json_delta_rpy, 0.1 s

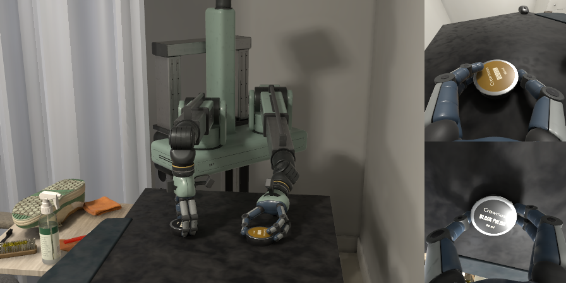R 533 -586 20, 0 0 -100, 94 -34 0, 71, tips 0 -48 145, 12 40 146, -12 40 146. L 700 -458 23, 47 -81 -36, -88 -45 -13, 64, tips 0 46 145, 12 -28 146, -12 -42 147. Camera 1721 -1382 662, -77 58 -27, 60 80 -1

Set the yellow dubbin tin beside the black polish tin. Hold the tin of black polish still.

{"right": {"grip": 0.44}, "left": {"position": {"x": -2.7, "y": -1.4, "z": 7.4}, "rotation": {"roll": 0.0, "pitch": 0.0, "yaw": -1.2}, "grip": 0.39}}
